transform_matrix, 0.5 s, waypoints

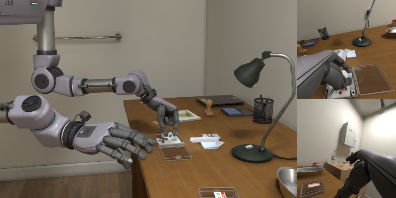R 448 -201 158, 78 10 -61, 57 -50 65, 96, tips 15 -12 123, 26 105 124, 5 106 125, -16 106 122, -40 102 103. L 455 250 54, 17 -37 -91, -83 -55 7, 4, tips 15 -33 124, 21 -59 126, 5 -44 68, -11 -41 60, -27 -38 55. Base. Camera 618 -851 452, -21 95 -24, 98 21 -2
right matrix: 0.239 0.573 0.784 0.448 0.860 -0.500 0.103 -0.201 0.451 0.650 -0.612 0.158; gripper: 0.096; thumb: 0.015 -0.012 0.123; index: 0.026 0.105 0.124; middle: 0.005 0.106 0.125; ring: -0.016 0.106 0.122; little: -0.040 0.102 0.103
left matrix: 0.526 -0.834 0.168 0.455 -0.751 -0.548 -0.369 0.250 0.400 0.068 -0.914 0.054; gripper: 0.004; thumb: 0.015 -0.033 0.124; index: 0.021 -0.059 0.126; middle: 0.005 -0.044 0.068; ring: -0.011 -0.041 0.060; little: -0.027 -0.038 0.055
base: 0.000 0.000 0.000

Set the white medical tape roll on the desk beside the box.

right matrix: 0.239 0.573 0.784 0.448 0.860 -0.500 0.103 -0.200 0.451 0.650 -0.612 0.158
left matrix: 0.623 -0.749 0.226 0.471 -0.665 -0.659 -0.351 0.259 0.412 0.069 -0.909 0.058; gripper: 0.000; thumb: 0.016 -0.040 0.123; index: 0.022 -0.052 0.124; middle: 0.005 -0.044 0.066; ring: -0.011 -0.041 0.059; little: -0.027 -0.039 0.054
